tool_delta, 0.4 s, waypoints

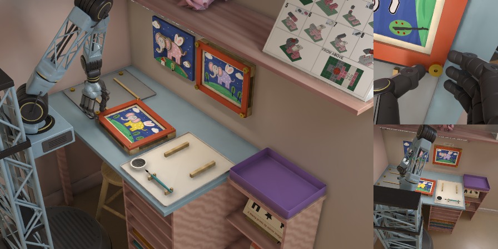R -447 1413 2111, 0 100 0, -66 0 -75, 35, tips 0 -30 176, 30 28 178, 0 28 178, -30 27 178. Base. Camera 1482, 0 58 82, 100 0 0

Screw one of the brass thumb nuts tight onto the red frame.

R500500500500500505487t500505500i500490500m500494500r500494500 B500500500
